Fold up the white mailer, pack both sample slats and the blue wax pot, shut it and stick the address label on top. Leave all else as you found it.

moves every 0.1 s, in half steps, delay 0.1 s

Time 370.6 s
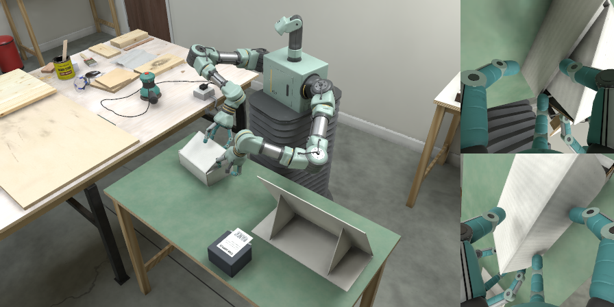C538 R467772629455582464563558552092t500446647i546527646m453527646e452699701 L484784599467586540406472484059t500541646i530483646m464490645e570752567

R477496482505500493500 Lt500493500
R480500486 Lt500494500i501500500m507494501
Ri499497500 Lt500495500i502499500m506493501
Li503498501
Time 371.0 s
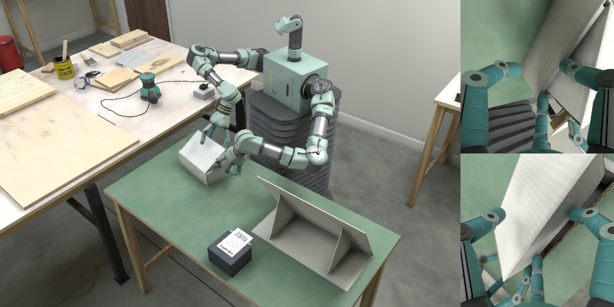C538 R464771627459585466565553554092t500446647i546527647m453527647e451699702 L484784599467586540406472484057t500541646i528484645m464490645e570752567

R496500497 Lt500496500i503498501m505493501
Lt500495500i501499500m506493501
Lt500494500i499501500m507494501
R496500499500500500500 Lt500493500i497502500m508494501
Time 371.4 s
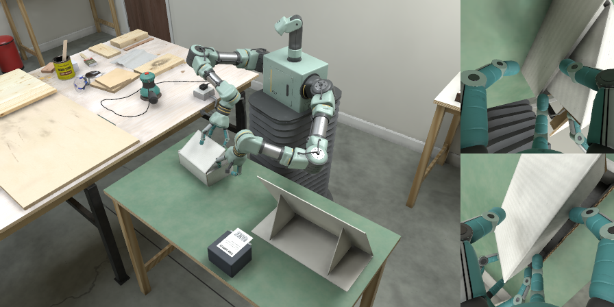C538 R464771627459585466565553554091t500446647i546527647m453527647e451699702 L484784599467586540405472484059t500541646i530483646m464490645e570752567

R498506500505500495500
R500514502510500488500 Li499501500
R502522502516500480500i500498500m501498500 Lt500494500i501499500m507493501
R502526502518500477500 Lt500495500i503498500m505493501
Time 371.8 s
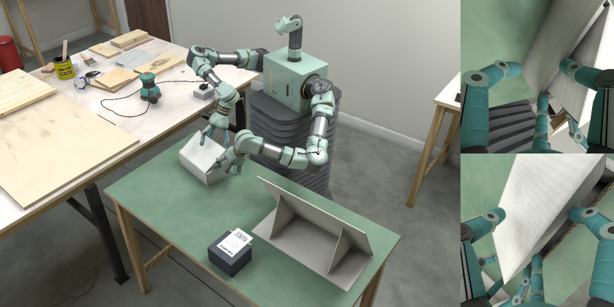C538 R464773627462587469567549555091t500446647i546526647m453527647e451700702 L484784599467586540405472484057t500541646i528484646m464490645e570752567

R500526502520500475500 Lt500496500m505492501
R500524502523500471500 Li503498500m504492501
R503520505521500473500 Li501499500m505492501
R509514510518500477500 Lt500494500i498501500m507494501
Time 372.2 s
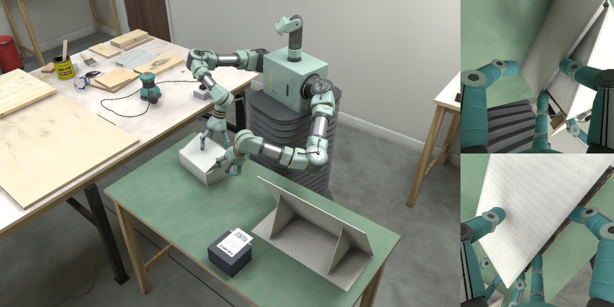C538 R465777628476595481574531560091t500446647i546526647m453527647e450704701 L484784599467586540405472484060t500541646i531482646m464490645e570752567

R514508513 Lt500492500i495503499m510495500
R519508518503500494500 Lt500491500i494503499m511496500
R521510518i500501500m500501500 Lt500492500i497502499m510495500
R521512520498500502500t500503500 Lt500494500i501500500m508494501
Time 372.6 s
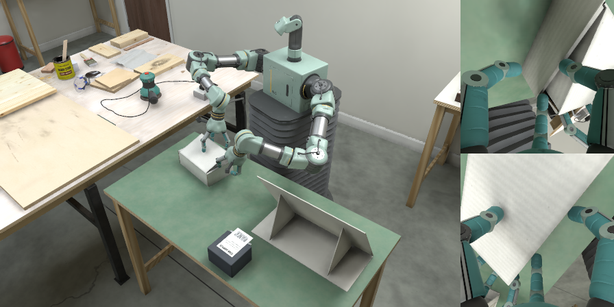C538 R467779630483597486575522562092t500443647i547525647m454525647e450706700 L484784599467586540406471484056t500540646i527485645m464490645e570752567

R518510515502500498500i500502500 Lt500495500i503498501m506494501
R516512515505500493500t500504500m499501500 Lt500496500i504498501m500495501
R512512510508500489500t500505500 Li504498501
R510512510508500489500 Lt500496500m498495501
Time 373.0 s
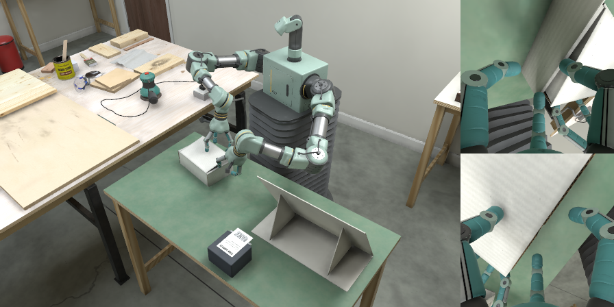C538 R470781632484598487576521562092t500444646i546527647m454526647e449706701 L484784599467586540406471484055t500541646i529483646m471487645e570752567

R507512507508500491500t500505500 Li502499500
R505514505508500491500 Lt500497500i502499500
R503516505 Lm497495502
R501516504505500493500 Lt500496500m498495502
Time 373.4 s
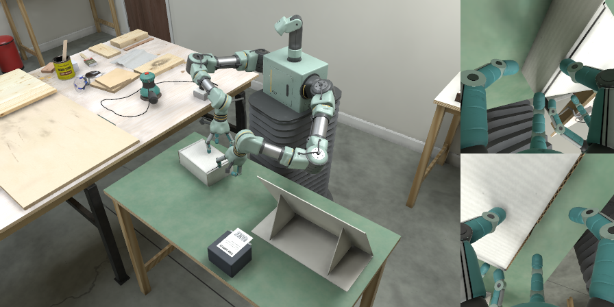C538 R472783633488599490577515562091t500447646i546527647m453527647e449708700 L484784599467586540406471485057t500541646i531482646m470486644e571752567

Lt500493500i497502499m501497501
R499510504 Lt500490499i493504498m504499500
Lt500489499i492504498m505499500
R500510502 Lt500490499i495502499m504499500
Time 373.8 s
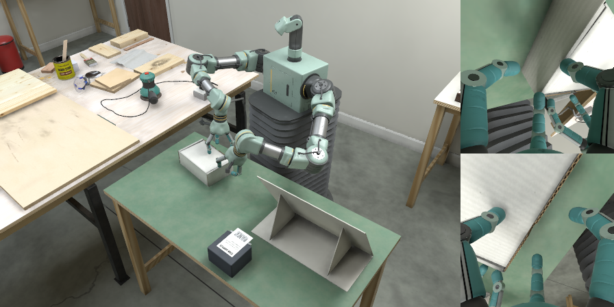C538 R472784633490599491577513563091t500446646i546527647m453527647e449709700 L484784600467586540406471485055t500542646i528484645m471487644e570752567

Rt500503501 Lt500492500i500500501m502498501
Lt500493500i503498501m499497501
Lt500494500i505498501m498497501
Lt500495501i504498501m497496502
L501522506500498488500i504498501m496495502
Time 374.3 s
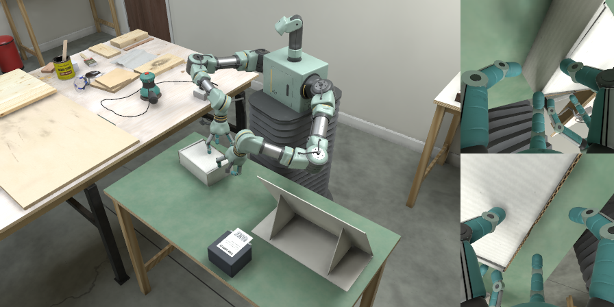C538 R472784633490599491577514562091t500446646i546527647m453527647e449709700 L484784600467586539406471485054t500542646i528484645m472486644e570752567

L496504501502494488500t500496501
R500506502 L493486495502490488500
R500498502 L496468489502490490500i502499500
R499488504503498496500t500507500i495497500m505497500 L503454484499492494500t500493499i493504499m503502500
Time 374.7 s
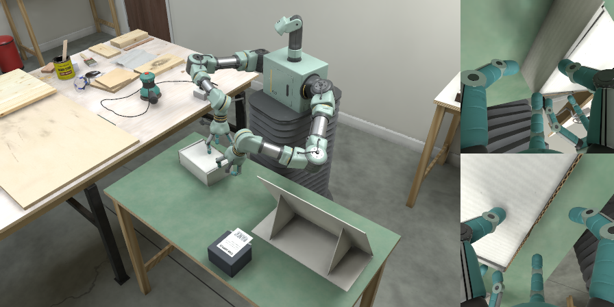C538 R472784633490599491577514562091t500447647i546527647m453527647e449709700 L484783599468586539405474481057t500539647i531482646m470482646e570751567

R501474504502498498500t500512500i490494500m510494500 L511444484t500483495i480511493m518511494
R503452505500500502500t500512500i490494500m510494500 L519444483t500499500i500500501m500500501
R503446505t500512500i490494500m510494500 L518454487500498498500t500498501i499501501m502501501
R502460502498500502500t500505500i491495500m509495500 Lt500501503i502499504m499500503
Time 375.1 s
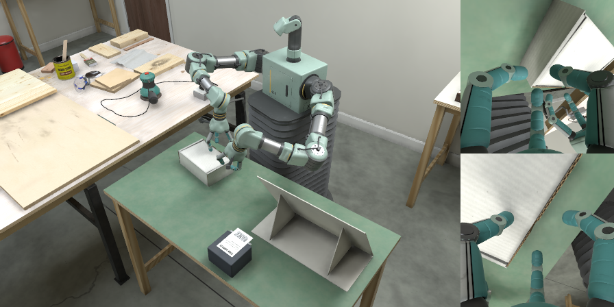C538 R472779633490599492577513563070t500459647i538522647m462522647e449707701 L485775595469587538405475479038t500530645i522487644m477487645e570746565

Rt500505500i496498500m505498500 Lt500497501i498501501m503502501
Rt500503500i496498500m504498500 L500498502500500500500t500496500i496502500m504502500
Rt500507498i494496498m507496498 Lt500495500i495503500m504502500
Rt500501500i498499500m502499500 Lt500495500m504503500
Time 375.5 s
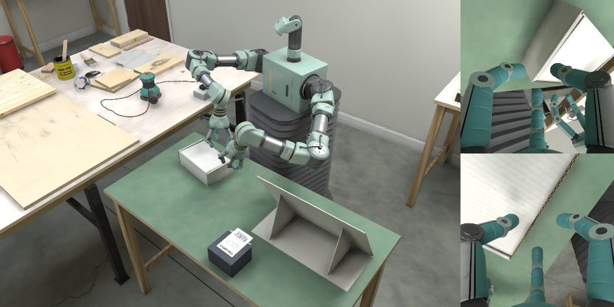C538 R472776633490599491577514563056t500465647i532518647m468518647e450704702 L486773595469587538405476478037t500528647i522487647m478487647e571743565

Lt500495500i496502500m504503500
R502488502 L504492501t500495500i495503500m504503500
R502466502498500502500 L507480493t500495500m505502500
R496446499495500503500 L516468487500494500500t500495500i496502500m505502500
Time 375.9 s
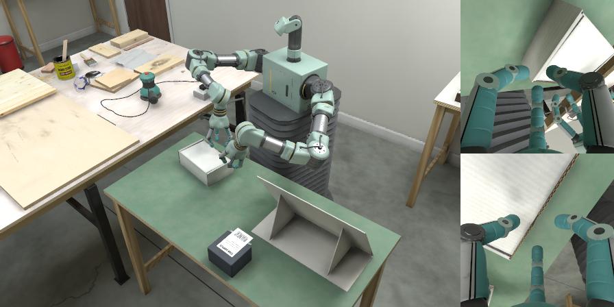C538 R472775633490599491577514563053t500466647i530517647m470517647e450703702 L486773595469587538405476478025t500521647i517490647m482490647e571744565

R490440490489500506500 L529466485501482496500t500495500i495503500m505502500
R479450478482498509500 L542470489500470490500t500495500i495503500m505503500
R470470464476498512500 L549478496499458484500t500495500i495503500m504503500
R463486457472498511500 L553482499497450479500t500495500i495503500m505503500
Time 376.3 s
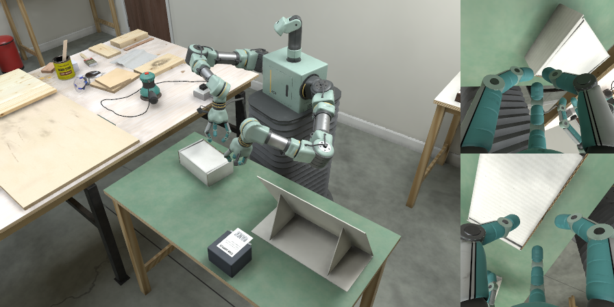C538 R470766630486598484575521562053t500465647i530517647m470517647e451698703 L491768592468588535408479468013t500515647i512493647m488493647e575741563

R457498454469498513500 L554486503495444479500t500495500i495503500m505503500
R457500452469498513500 L557486502496442477500t500495500i495503500m505503500
R457500452469496513500 L556486504496442477500t500495500i495503500m505503500
R459500452469496513500 L556486504498444477500t500495500
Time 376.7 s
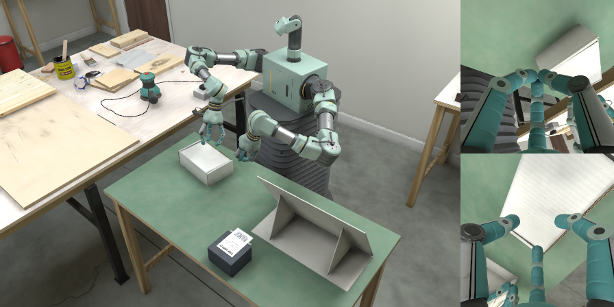C538 R462766622479592468573537558053t500465647i530517647m470517647e449701705 L500766591470593522421489440001t500509647i507496647m493496647e581738562

R457500452469496513500 L554488503498444477500t500494497i492505495m508505495
R457502452469498513500 L554488503498444477500t500495497i492504495m508504495
R457500452467498513500 L554488503498442477500i492504496m508504496
R457500452467498513500 L554488503498442477500t500495498
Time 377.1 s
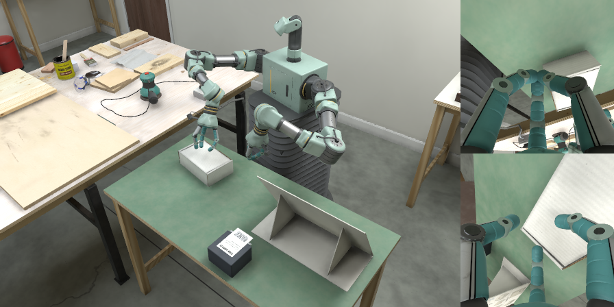C538 R455766612473584452568552552053t500465647i530517647m470517647e447706706 L510764591476596512444497417000t500508647i506497647m494497647e584735561

R459500452467496513500 L555486501498444477500
R457500452469496513500 L555486501496444477500i493504496
R457502452469498513500 L555486501496444477500m507504496
R457502452469498513500 L554488503496444477500
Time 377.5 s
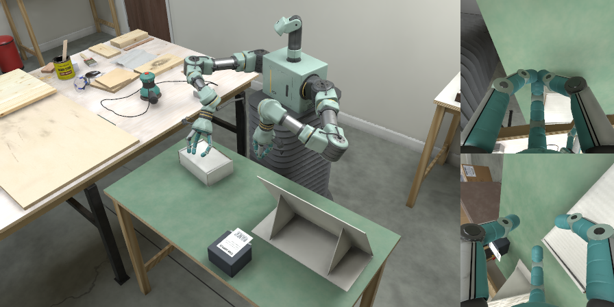C538 R447766603469571437563565543053t500465647i530517647m470517647e445714707 L519763590486599504474500403000t500508647i506497648m494497648e586731561

R457500452467498513500e496558497 L554488503498442477500
R464500459472498511500e498552498 L548488502497450479500
R476498474e501534496 L532490501498466487500i494504496m506504496e504480499
Re501522496
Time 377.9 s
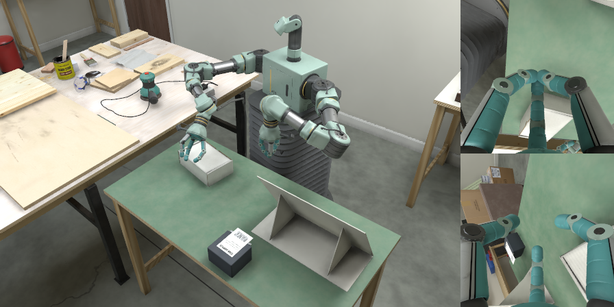C538 R440766595465558426558575531053t500465647i530517647m470517647e445723707 L528761590498600500506500400000t500508647i506497648m494497648e588727560

L504496503500496498500
hold
Li494503496
Lt500496497
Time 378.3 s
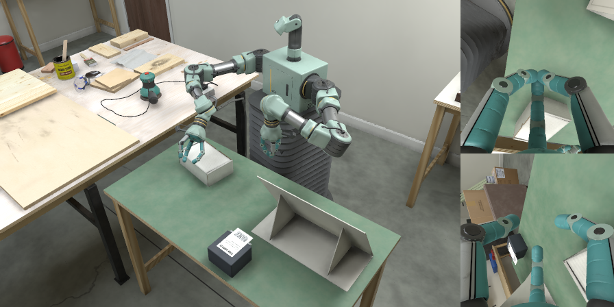C538 R439766594464556425557576530053t500465647i530517647m470517647e445725706 L530761590500600500510500401000t500508647i506497648m494497648e588725560

Lt500496498
R501498504
R503496507 L499498504
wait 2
L501496504
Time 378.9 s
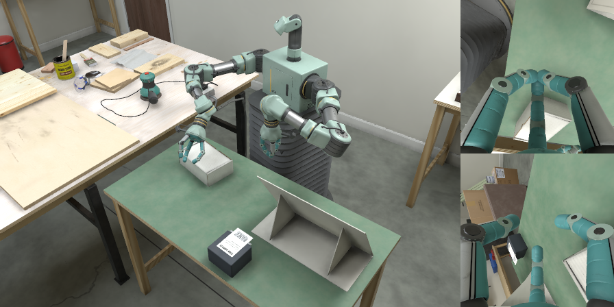C538 R440766594464556425557576530053t500465647i530517647m470517647e445725707 L529761590500600500510500400000t500508647i506497647m494497647e588726560

hold
Lm505503497
hold
B502503507
Lt500496498i495503497 B507511522
B513520540
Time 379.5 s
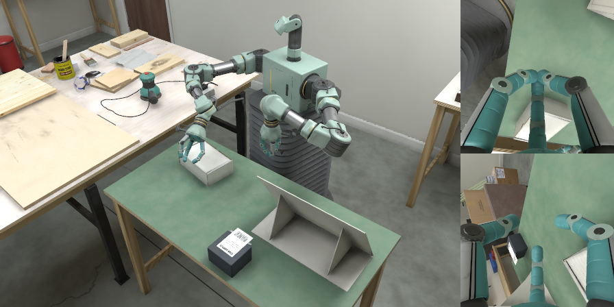C538 R440766594464556425557576530053t500465647i530517647m470517647e445725706 L529761590500600500510500400000t500508647i506497647m494497647e589725560

B518528554
B520533564
B521535568
B520533567
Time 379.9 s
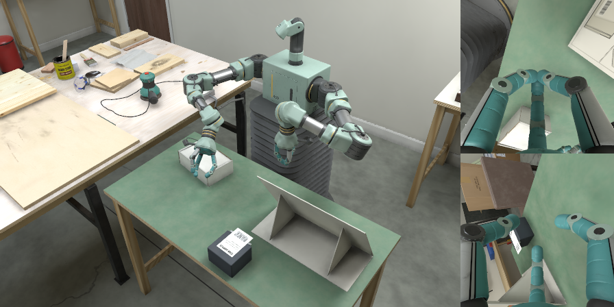C538 R457766564476556421552576538053t500465647i530517647m470517647e446725676 L547761573500600500524500403000t500508647i506497647m494497647e610726552

B518529558
B514522545
R496496510498500500500 B509514528
hold
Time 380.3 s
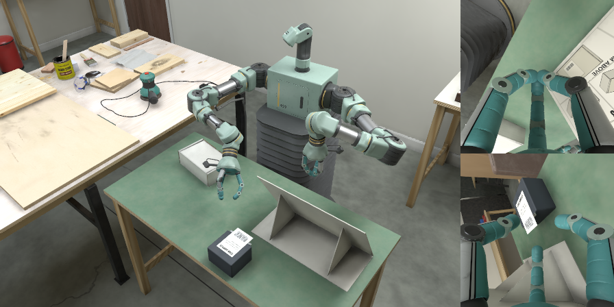C538 R484766533489556418545576546053t500465647i530517647m470517647e453725642 L571761556500600500540500408000t500508647i506497647m494497647e635725547

hold
hold
L500498502
hold
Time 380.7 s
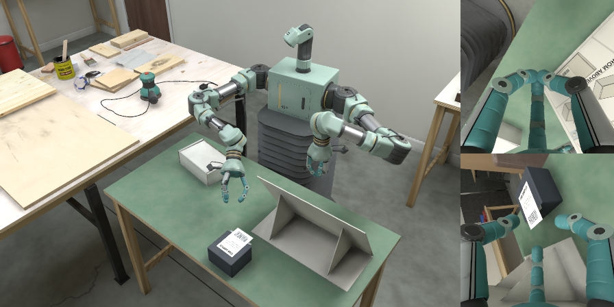C538 R486766531491555417544577546053t500465647i530517647m470517647e454725638 L573760556500600500542500409000t500508647i506497647m494497647e638725546

hold
hold
hold
hold
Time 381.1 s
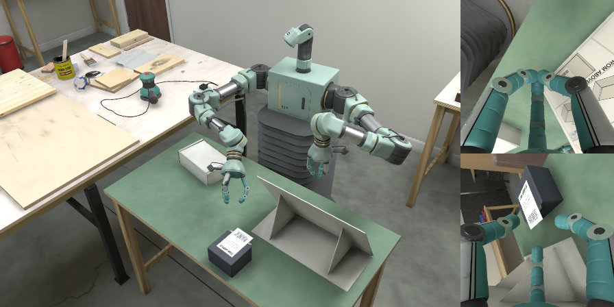C538 R487766530491556418544577547053t500465647i530517647m470517647e455725638 L573761555500600500542500409000t500508647i506497647m494497647e638726546

hold
hold
hold
R510522479t500502499i498499499m503498499
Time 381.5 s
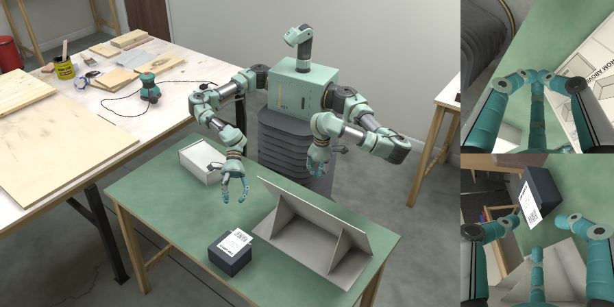C538 R487766530491556417544577547053t500465647i530517647m470517647e455725638 L573761555500600500542500409000t500508647i506497647m494497647e638726546

R520544457t500506499i493496498m507496498
R530562442t500502499i498498499m503498499
R530560440t500500501i501500501m499501501
R529556448
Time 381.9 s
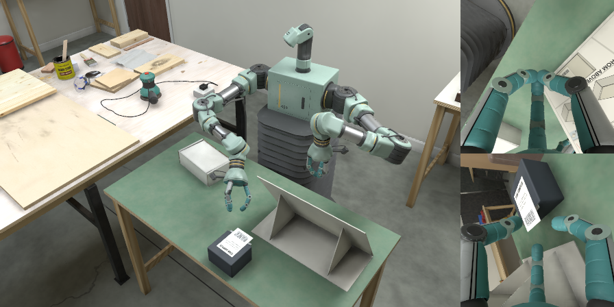C538 R490774523491556418544576547044t500469646i526515645m475515646e459730633 L573761555500600500542500409000t500508647i506497647m494497647e638726546

R526550456
R519532473t500499500
R510516488m499500500
Lt500497498
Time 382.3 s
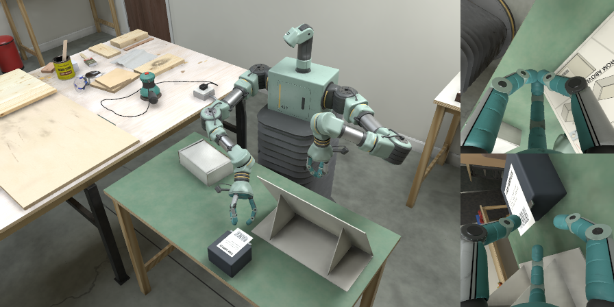C538 R494782515491556418544577547050t500467647i529516647m472517647e467737627 L573761555500600500542500409000t500508647i506497647m494497647e638726546

hold
hold
hold
R505508485
R510520467t500501500i499499500m502499500 Lt500496498i495503497
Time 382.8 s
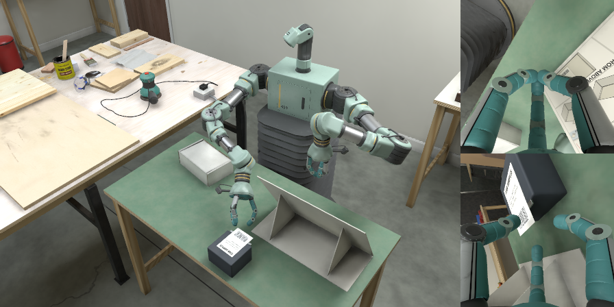C538 R494782515491556417544577547050t500467647i529516647m471517647e468738626 L573761555500600500542500409000t500508647i507497647m494497647e638725546

R512526453t500505499i494497498m506496498
R508520451t500501500i499500500m501499500e559514463
R504512454t500501500e556508469
R500504462t500503501i498499501m503499501e552504470
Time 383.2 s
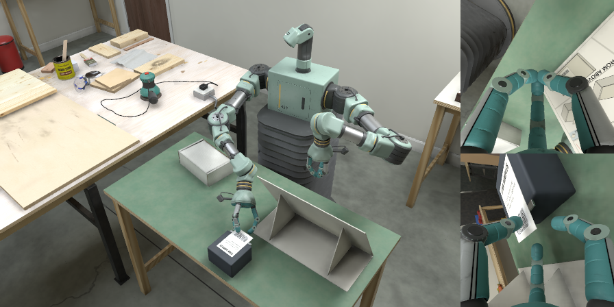C538 R496786508491556418544576547043t500469646i526515646m475514646e475741621 L573761555500600500542500409000t500508647i507497647m494497647e638726546

R498498475t500505500i496498500m504498500
R498494487t500505500m505497500
R499492496t500506500i495497500m505497500
R500490500t500501500i496497500m505497500
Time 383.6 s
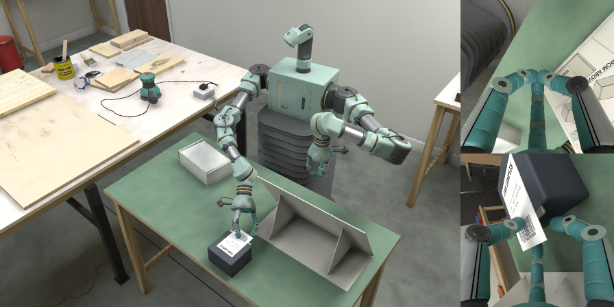C538 R496787502491556418544577547037t500473647i523514647m478513647e481741618 L573761555500600500542500409000t500508647i507497647m494497647e638725546

R500490502t500499500i496497500m505497500
R499488504i495497500m505497500
R501488506m505497500 Lm504503497
R501486506i495498500m505497500
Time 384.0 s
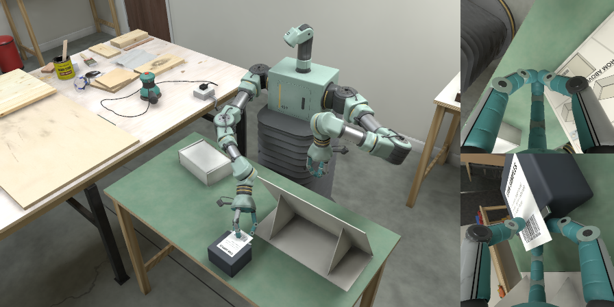C538 R496785502491556417544577547029t500473647i518510647m483510647e482740617 L573761555500600500542500409000t500508647i507497647m494497647e638725546

R503486509i495498500m505497500
R503486507i495497500m505497500
R503486507i495497500m505497500
R503486507i495497500m506497500
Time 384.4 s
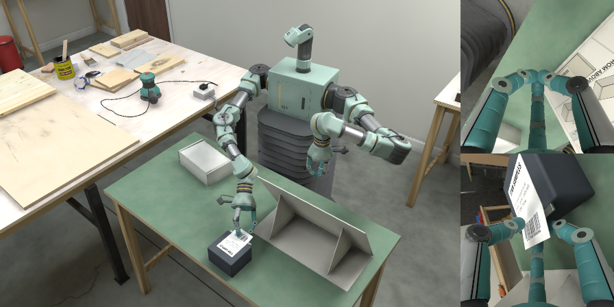C538 R496784502491556417544577547021t500473647i513508647m489507647e481739618 L573761555500600500542500409000t500508647i506497647m493497647e638726546

R503486507i495497500m506497500 Li496503497m505503497
R503486507i495497500m506497499
R501486504i495497500
R499486504t500501500i496498499m502499499
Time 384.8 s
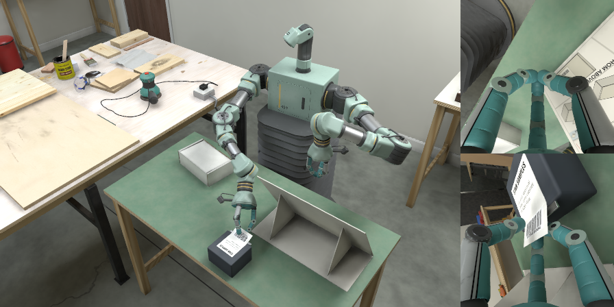C538 R497782502491556417544577547012t500473647i508505647m494503647e481738618 L573761555500600500542500409000t500508647i507497647m494497647e638726546

R498488502t500505499i494497497m506497497
R496488501t500504500i496498499m502499499
R498490502t500505500
Rt500504500
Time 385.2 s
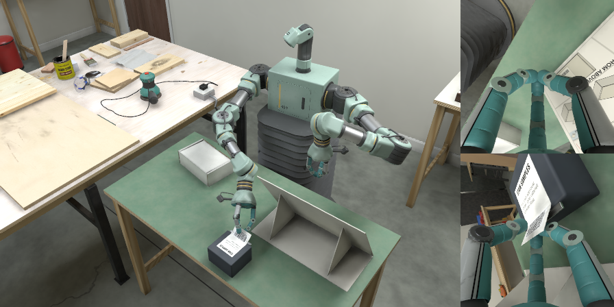C538 R496780502491556417544577547008t500477646i507503648m494502647e480737618 L573761555500600500542500409000t500508646i507497647m494497647e638726546

Rt500505500
Rt500505500
Rt500505500
Rt500505500
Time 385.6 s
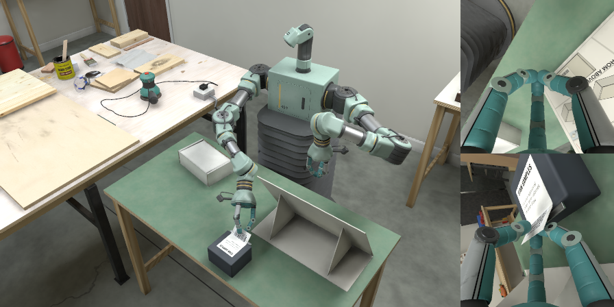C538 R496780502491556417544577547005t500483647i507503648m494502647e480737618 L573761555500600500542500409000t500508646i507497647m494497647e638726546

Rt500505500
Rt500505500
Rt500505500
Rt500503498i493497496m507498497
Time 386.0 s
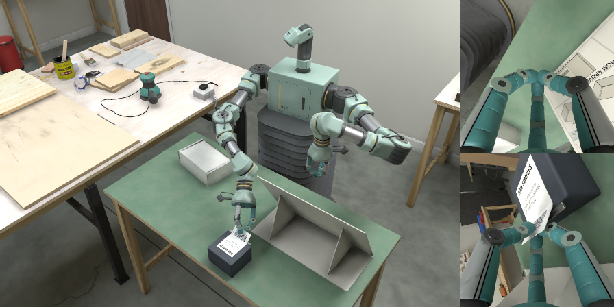C538 R496780502491556417544577547001t500488647i507503648m494502647e480737618 L573761555500600500542500409000t500508646i507497647m494497647e638726546

Rt500506496i488494492m512494493
Rt500510494i483491489m517491489
hold
R499492506t500509495
